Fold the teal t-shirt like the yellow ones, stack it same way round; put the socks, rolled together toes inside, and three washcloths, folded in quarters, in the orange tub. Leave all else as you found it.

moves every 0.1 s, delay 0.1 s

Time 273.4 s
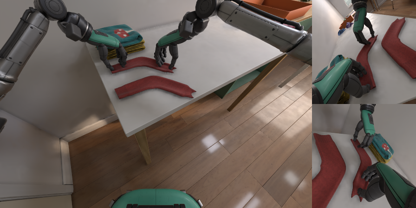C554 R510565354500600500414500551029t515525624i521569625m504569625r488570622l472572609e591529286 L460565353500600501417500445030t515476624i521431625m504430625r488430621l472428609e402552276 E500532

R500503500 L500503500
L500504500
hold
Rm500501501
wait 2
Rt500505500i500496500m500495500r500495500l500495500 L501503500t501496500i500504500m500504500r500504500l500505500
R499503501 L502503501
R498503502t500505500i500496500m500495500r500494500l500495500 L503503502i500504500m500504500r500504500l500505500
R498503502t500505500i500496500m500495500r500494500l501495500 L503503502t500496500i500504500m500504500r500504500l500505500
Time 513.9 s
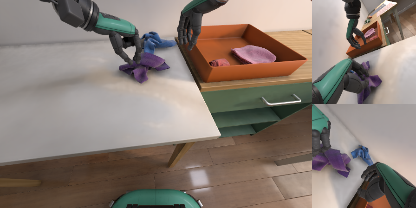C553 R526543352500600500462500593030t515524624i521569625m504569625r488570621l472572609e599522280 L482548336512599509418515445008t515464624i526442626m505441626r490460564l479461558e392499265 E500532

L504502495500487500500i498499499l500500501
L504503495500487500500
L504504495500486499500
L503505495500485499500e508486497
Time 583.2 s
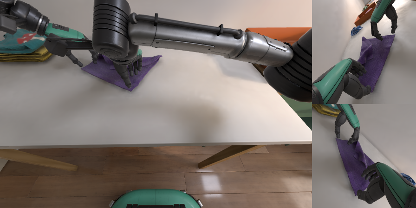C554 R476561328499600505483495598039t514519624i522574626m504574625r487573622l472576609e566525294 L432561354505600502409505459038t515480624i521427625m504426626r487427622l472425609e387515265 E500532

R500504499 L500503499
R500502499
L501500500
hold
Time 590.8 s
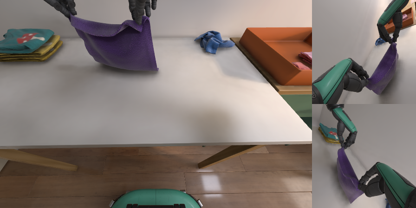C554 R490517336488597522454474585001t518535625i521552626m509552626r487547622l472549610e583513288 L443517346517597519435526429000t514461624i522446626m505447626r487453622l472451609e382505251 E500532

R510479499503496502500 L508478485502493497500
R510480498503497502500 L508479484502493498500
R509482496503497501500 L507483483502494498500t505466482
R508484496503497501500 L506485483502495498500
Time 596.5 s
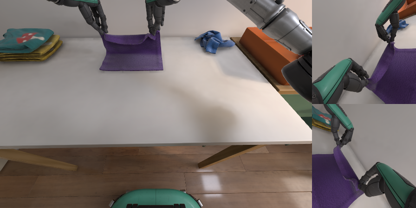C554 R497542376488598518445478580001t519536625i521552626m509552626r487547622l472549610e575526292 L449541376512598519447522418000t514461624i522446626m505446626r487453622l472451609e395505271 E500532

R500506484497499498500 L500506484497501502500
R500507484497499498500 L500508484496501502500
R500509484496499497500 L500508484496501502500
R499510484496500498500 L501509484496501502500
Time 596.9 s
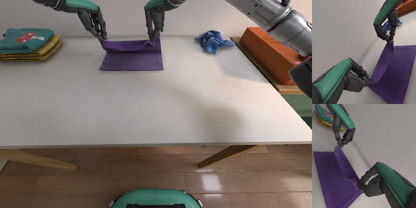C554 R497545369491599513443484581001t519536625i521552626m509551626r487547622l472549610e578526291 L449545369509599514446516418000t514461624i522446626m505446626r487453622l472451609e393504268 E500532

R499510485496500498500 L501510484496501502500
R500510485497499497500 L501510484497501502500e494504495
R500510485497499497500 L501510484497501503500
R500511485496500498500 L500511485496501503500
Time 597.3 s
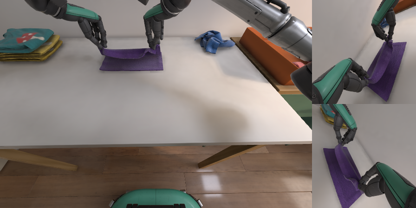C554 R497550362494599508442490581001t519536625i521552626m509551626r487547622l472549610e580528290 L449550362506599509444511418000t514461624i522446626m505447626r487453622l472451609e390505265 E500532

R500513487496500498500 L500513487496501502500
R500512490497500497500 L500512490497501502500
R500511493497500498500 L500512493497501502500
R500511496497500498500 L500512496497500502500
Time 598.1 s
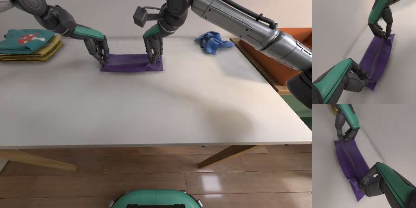C554 R497560355500600500442500581001t519536625i521552626m509551626r487547622l472549610e581531290 L449560355500600500442500418000t514461624i522446626m505447626r487453622l472451609e389507265 E500532

hold
hold
R500502502 L500501501
R500503504 L500503503
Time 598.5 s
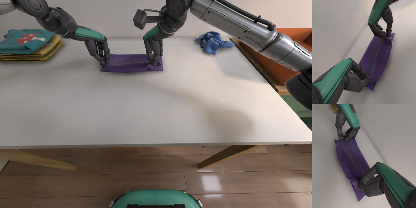C553 R497561355500600499442501581001t519536625i521552626m509551626r487547622l472549610e580531290 L449561355500600500442500418000t514461624i522446626m505447626r487453622l472451609e389507265 E500532

R500504505501500501500 L500504504499500500500
R501503505 L500503504
R501502503 L500502503
L500501501
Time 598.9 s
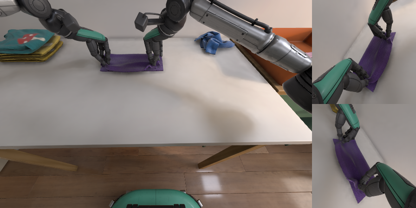C554 R497562357500600500442500581001t519536625i521552626m509551626r487547622l472549610e580532290 L449562357500600499442499418000t514461624i522447626m505447626r487453622l472451609e390507266 E500532

hold
hold
R501500499t501533484i498481491m496490494r500502500l500502500 L499500499t505470485i497518492m500510495r500498500l500498500
R502500498t498516493i499495497m496501498r500507500l498509501 L499500498t503487494i498504497m500499498r500493500l499493501
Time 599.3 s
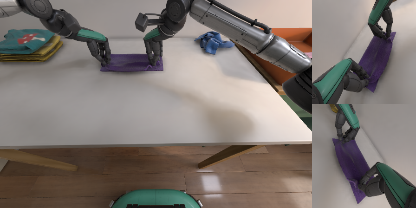C553 R497563357499600500442499581001t519536625i521552626m509551626r487547622l472549610e580532290 L449563357500600500442500418000t514461624i522447626m505447626r487453622l472451609e390507267 E500532

R502500497t497495498i500512499m497514499r499518501l499519500 L498500497t501508499i499490499m500489499r500484500l498481501
Rt497487500i500517500m499514500r500518500l500521500 Lt500516500i498485500m500483500r500482500l501482500
R501500498t497484500i500518499m499514499r501512499 L498500498t501519501i499483499m500484500r501488500l501487499
R502499498t498488501m500510500r501508499l501507499 L499499498t500513501m500491500r500491500l501493499
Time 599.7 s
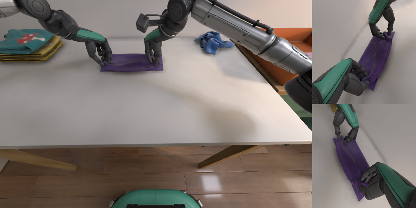C553 R498563356500600500442499581019t516530624i521564626m504564626r487564622l471569610e581532290 L448563356500600499442499418020t515470624i521436626m504434625r487437622l472434610e390508266 E500532

R502499498t499496500i500505499m500505499r500506500 L499499497t500504501i500496500m500498500r500494500l500495500
R501499498m500502500 L499499497i500501500
R501500498t500501500i500499500 Lt500499500
Li500501500
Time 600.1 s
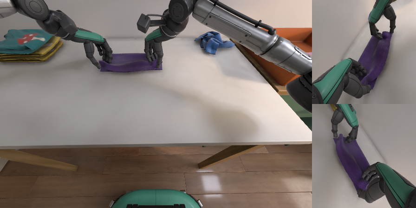C554 R498563356500600500442499581034t515522624i521572625m504571625r487570622l472572609e582533290 L447563355500600500442499418034t515478625i521428625m504429625r487430622l472428610e389508265 E500532

hold
Ri500499500m500499500
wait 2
R500493500 L500493500
R499486500500499499500e498490502 L500487500501500500500
R499481499500497499500 L499481499
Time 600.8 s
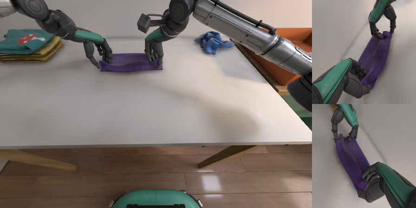C554 R499562355500600500442500581032t515523624i521571625m504570625r487571622l472572609e582532289 L447562355500600499442499418033t515477624i521429625m504429625r487429622l472428610e389507265 E500532

R499479500500494500500 L497480498501500499500
R498477501500492500500 L494478498502500499500
R496479501500492500500 L491480497502500499500
R495482501500493500500 L490483496501500499500
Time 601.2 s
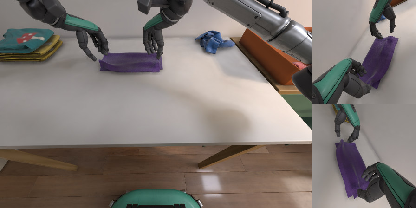C554 R498553356500600500436500576032t515523624i521571625m504570625r487571622l472573609e580527290 L446553355501600502443502418033t515477624i521429625m504429625r487429622l472427610e388505262 E500532

R496486501500494500500 L490486496501500499500
R498492501 L494492498
hold
R500500500 L500499500
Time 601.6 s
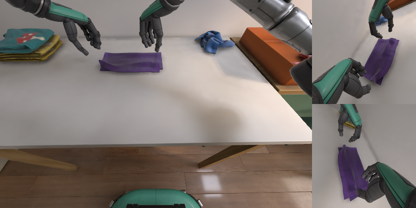C554 R497547356500600500429500571032t515523624i521571625m504570625r487571622l472573609e578525291 L442547354502600503442504418033t515477624i521429625m504429625r487429622l472427610e386505259 E500532

hold
Rt500498500i500503500m500503500r500503500l500503500
R502500500500504500500 L502500500500498500500
R504501500500508500500 L504501501499496500500
R505503500500511500500 L505503502499495501500
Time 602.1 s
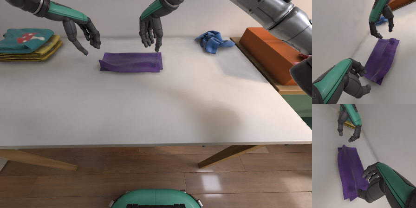C554 R497547356500600500431500572036t515522624i521573625m504572625r487573622l472575609e578525291 L443547354502600503443504418033t515477624i521429625m504429625r487429622l472427610e386505259 E500532

R505505499500513500500 L505505503499494501500
R505508499500515500500 L505508502499493500500
R505511500500516500500e504499499 L504510501499493500500
R504513500500516500500e503499499 L504512501498493501500
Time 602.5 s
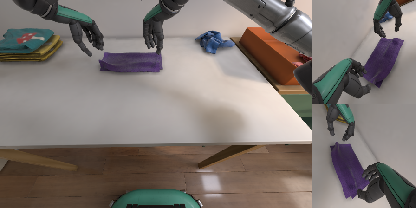C554 R499550356500600500446500584037t514521624i521574625m504573625r487574622l472575609e580526291 L445550355501600502451502413033t515477624i521429625m504429625r487429622l472427610e388504261 E500532

R503514500500515500500 L504514502498493501500
R502516500500511500500 L503515501499495500500
R502518500500507500500 L502517500500496500500
R502518500500504500500 L501517500
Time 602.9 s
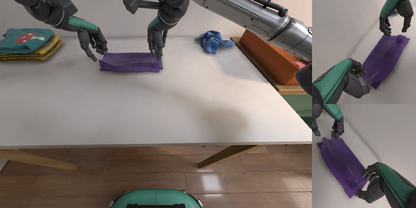C554 R500555356500600500463500593037t514521624i521574625m504573625r487574622l472575609e580526290 L446555355500600500459500409033t515477624i521429625m504429625r487429622l472427610e389503263 E500532

R501517499500503499500 L501515500500498500500
R501510499 L500508500
R500503499 L500502500
R500499500
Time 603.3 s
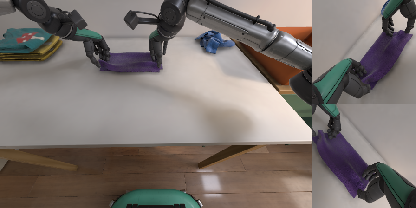C554 R501563356500600499469501595037t514521624i521574625m504573625r487574622l472575609e581529290 L446561355500600500463500407033t515477624i521429625m504429625r487429622l472427610e389504263 E500532

hold
Rt501503500i500499500m500498500r500497500l500497500 Lt500498500i500502500m500503500r500504500l500502500
Rt501505500i500496500m500496500r500494500l500494500 Lt500495500i500505500m500505500r500506500l500504500
Rm500496500 Lm500505500r500506500l500505500
Rt500504500m500496500r500494500l500495500 Lt500496500i500505500m500505500r500506500l500506500
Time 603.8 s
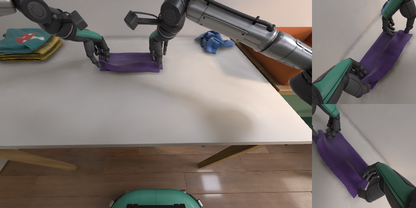C554 R501563356500600499469501595032t515524624i521571625m504570625r487570622l472571609e581529290 L446562355500600500463500407027t515474624i521432625m504433625r487434622l472430610e389504263 E500532

Rt500503500i500497500m500496500r500494500l500495500 Lt500496500i500505500m500505500r500506500l500506500
Rt500503500i500497500m500496500r500494500l500495500 Lt500496500i500505500m500505500r500506500l500506500
Rt500503500i500497500m500496500r500494500l501495500 Lt500496500i500505500m500505500r500506500l500506500
Rt500504500i500497500m500496500r500494500l501495500 Lt500496500i500505500m500505500r500506500l501506500
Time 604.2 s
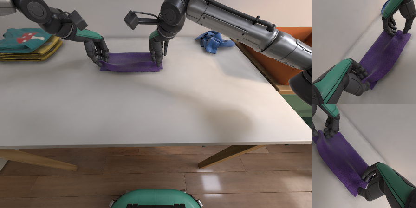C554 R501563356500600499469501595025t515527624i521568625m504566625r487564622l472566609e581529290 L446562355500600500463500407017t515470624i521438625m504438625r487440622l472437610e389504263 E500532

Rt500504500i500497500m500496500r500494500l500495500 Lt500496500i500505500m500505500r500506499l501507500
Rt500504500i500497500m500496500r500494500l500495500 Lt500496500i500505500m500505500r500506499l500507499
Rt500504500i500497500m500496500r500494500l500495500 Lt500496500i500505500m500505500r500506500l500506499
Rt499504500i500497500m500496500r500494500l500495500 Lt500495500i500506500m500506500r500505500l500506500
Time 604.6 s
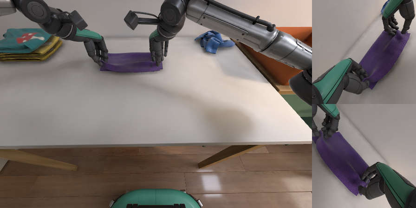C554 R501563356500600499469501595015t516532624i521564625m504561625r487556622l472559609e581529290 L446562355500600500463500407006t515465624i521444626m504445626r487448621l472446609e389504263 E500532

Rt499504500i500497500m500495500r500494500l500495500 Lt500495500i500507500m500506500r500504500
Rt500504500i500497500m500495500r500494499l500495500 Lt500493499i500508498m500507499
Rt500505500i500497500m500495500l500495500 Lt500495499i500505499m500503499
Rt500505500i500496501m500495500l500495500 Lt501481494i499510496m501507497
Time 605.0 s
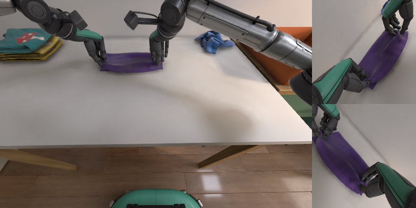C554 R501563356500600499469501595008t515535625i521561625m504557625r487549622l472554609e581529290 L446562356500600500463500407003t515466626i522448626m504448627r487453622l472450610e389504263 E500532

Rt500506500m500494500 Lt503467486i498516493m501510494
Rt500507500i500495500m500493499 Lt505459480i497522490m501513493
Rt499508499i500493499m500492498
Rt499504499i500492499
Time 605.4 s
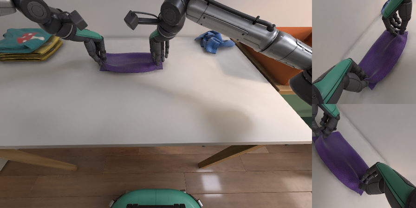C554 R501563356500600500469501595002t516538626i521558626m503553627r487547621l472549609e581529290 L446562355500600500463500407000t514464625i520448626m503449626r487453622l472451610e389504263 E500532

Ri500492499m501495498 Li498523489
Rt499507498i500495499m501495498 Lt505460480
Rt500522493i499490496m501492496
Rt502535485i498484492m501489494
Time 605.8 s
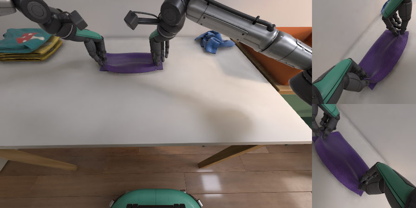C554 R501563356500600500469501595002t516536626i521554627m503552627r487547621l472549609e581529290 L446562355500600500463500407000t515463625i522447626m502450626r487453622l472451610e389504263 E500532

Rt504543479i498479490m502486493
hold
hold
hold
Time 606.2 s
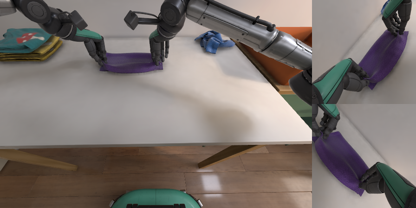C554 R501563356500600499469501595000t517540626i522556627m502549626r487547621l472549609e581529290 L446562355500600500463500407000t516463625i522447626m502450626r487453622l472451610e389504263 E500532

hold
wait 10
R500496501501500501500 L500496500501501500500
R500492502502499501500 L500492501
R500488503502498501500 L500489502502502500500
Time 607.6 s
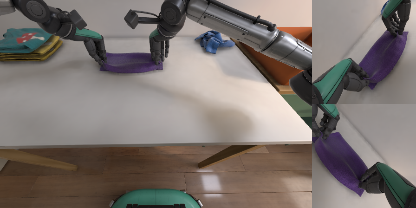C554 R501562356499600500469499595000t517540626i522556627m502549626r487547621l472549609e581529290 L446561356500600500462500408000t516463625i522447626m502450626r487453622l472451610e389504263 E500532

R501487504 L500488503502502500500
R501489504501499500500 L500489502502502499500
R500491502502499501500 L500491502
R499494501 L500495501501501500500
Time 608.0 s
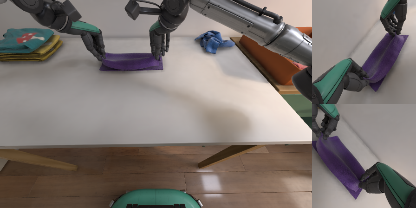C554 R501557358499600503467497594000t517540626i522557627m502548626r487547621l472549609e581528290 L446556357501600503459503409000t516463625i522447626m502450626r487453622l472451610e389503263 E500532

hold
L500499500
hold
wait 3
R501495504501500500500 L500495503501499499500
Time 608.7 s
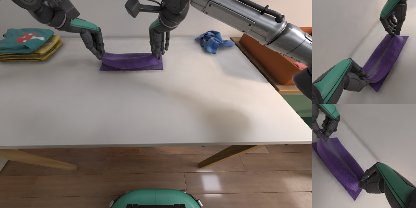C554 R501556359498600504467496594000t517540626i522557627m502548626r487547621l472549609e581527290 L446555357501600503459504409000t516463625i522447626m502450626r487453622l472451610e389503263 E500532

R501490508 L500489508
R501486512502501500500 L499485512502499499500e504499505
R501486515503502500500 L500484514502498499500e505501507
R502488518503502501500 L499485517503497499500e507497507
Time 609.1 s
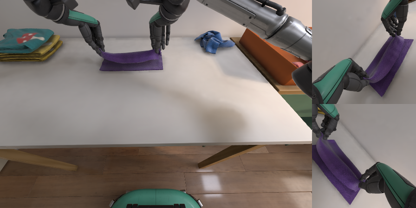C554 R501552362498600505467494594000t517540626i522557627m502548626r487547621l472549609e579526291 L446552360502600505460505409000t516463625i522447626m502450626r487453622l472451610e390503264 E500532

R502490520503502501500 L499487519503498499500e509498510
R502490522 L499487521503498499500m503513493e510497510
R502492522503501500500 L500490522503498499500
R501493522503502501500 L500490522503498499500
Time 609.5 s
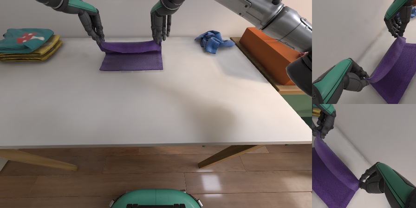C554 R502548372497600509470491595000t517540626i522557627m502548626r487547621l472549609e575524292 L446545370504600509464510407000t516462625i522447627m504449627r487453622l472451610e394502268 E500532

R502496521503502501500 L499494520502499499500
R502497519 L499496519502499499500
R501497516502501500500 L499497516502499500500
R501498509 L499498508502499500500
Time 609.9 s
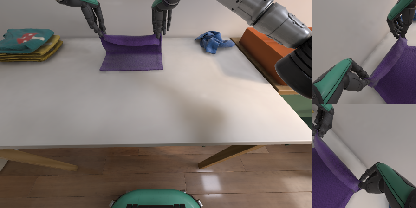C554 R502546381497599512472487595000t517540626i522557627m502548626r487547621l472549609e570523293 L446543379505599512465513407000t517462625i523447627m507449627r487453622l472451610e399502273 E500532

L500498502
hold
hold
R500500500
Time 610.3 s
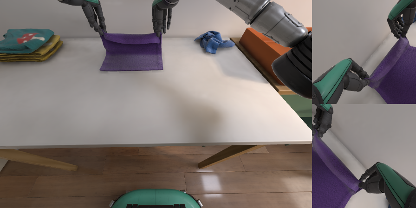C554 R502546383497599513472486595000t517540626i522557627m502548626r487547621l472549609e568523293 L446543380505599513466514407000t517462625i523447627m507449627r487453622l472451610e400502274 E500532

R500500499 L500500499
R500500495499500500500e504497499 L500501495499499500500
R500501491498501500500 L500501490497499501500
R500501488497502500500 L500502486496498501500
R500503486496501499500 L500504484496498501500
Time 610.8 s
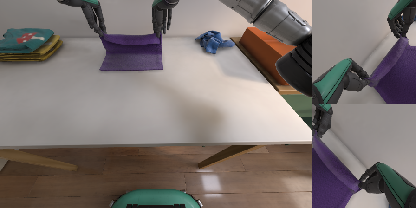C554 R502546381497599512473488595000t517540626i522557627m502548626r487547621l472549609e569522293 L446543378504599512467512407000t517463625i523447627m507449627r487453622l472451610e400501273 E500532

R500505486496501499500 L500506484496498502500
R500507485496501499500 L501507484496498502500
R500508484496501499500 L501510483496499501500
R500509484496501499500 L500512483496499501500
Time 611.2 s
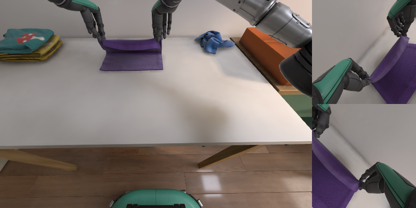C554 R502549374498600507474493596000t517540626i522557627m502548626r487547621l472549609e572523293 L446546371502600506470506405000t517463625i523447626m507449627r487453622l472451610e397500271 E500532

R500511485496501499500 L500514483496499501500
R501512486495502499500 L501515484496499501500
R500513487495502499500 L501515486495499501500
R500513488496501499500 L500515488495499501500
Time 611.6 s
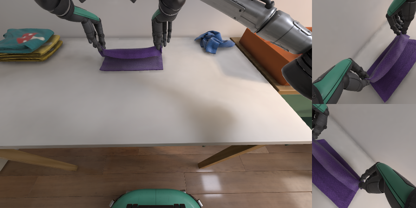C554 R502553368499600501476499597000t517540626i522557627m502548626r487547621l472549609e574525292 L446552364500600501471501404000t517463625i523447626m507449627r487453622l472451610e395500268 E500532

R501512490497501499500 L500515490496499501500
R501511492497501499500 L500514492497499501500
R501511495497500499500e501501500 L500512495498500501500
R500510497 L500511496498500501500
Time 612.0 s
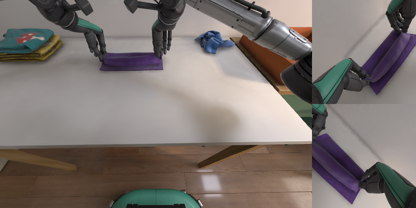C554 R503559363501600496478504597000t517540626i522557627m502548626r487547621l472549609e575527292 L446558359499600495472495404000t517463625i523447626m507449627r487453622l472451610e394501267 E500532

R500505499499500500500 L500507498
hold
hold
hold
